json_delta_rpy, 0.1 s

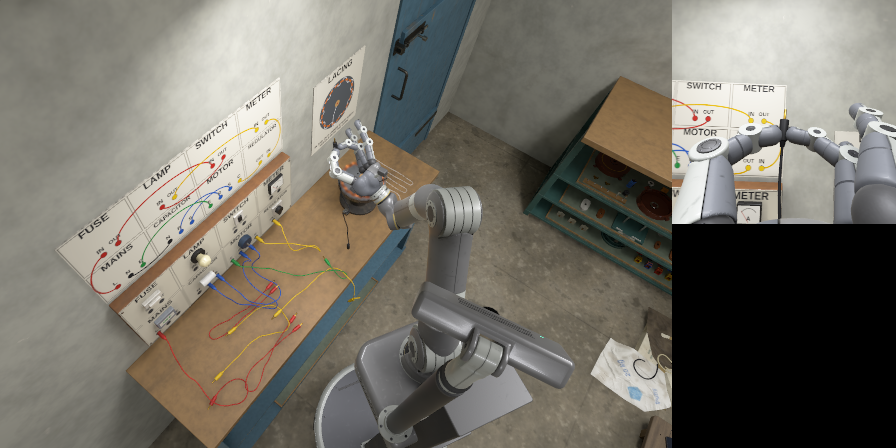R 666 34 1397, 77 46 44, 51 -86 0, 5, tips 0 -15 159, 30 94 177, 0 13 161, -30 94 177. Base. Camera -119 443 2381, 47 -26 -85, -38 -92 7

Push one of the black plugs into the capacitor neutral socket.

{"arm": {"position": {"x": 0.0, "y": 0.1, "z": 11.5}, "grip": 0.00}}
